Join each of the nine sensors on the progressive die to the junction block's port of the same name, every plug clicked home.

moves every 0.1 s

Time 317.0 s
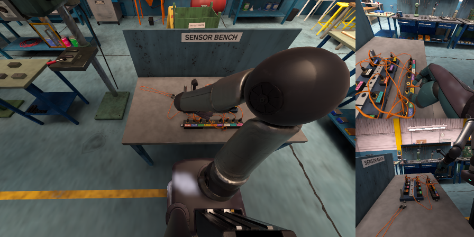C558 R541636350510585551597503476011t515528624i515565625m506544574r490540566l478539560e539528277 E500557

hold
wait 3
R501501500
hold
hold
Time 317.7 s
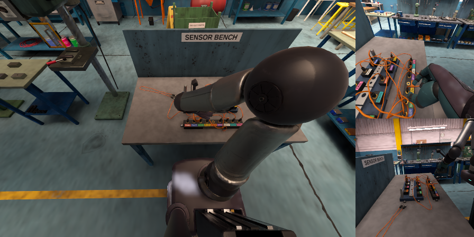C558 R541636350510585551597503475011t515528624i515565625m506544574r490540566l478539560e539528278 E500557

hold
R501499499
hold
B501501500
B506506500
R501500499 B516515500
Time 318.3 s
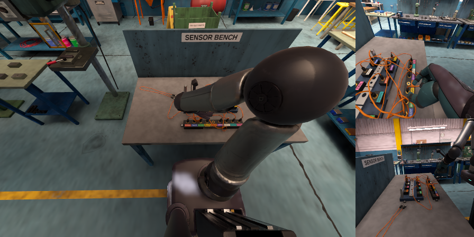C558 R541636350510585551597503476011t515528624i515565625m506544574r490540566l478539560e538528278 E500557

B527526500
B536535500
B541540501
B543541501
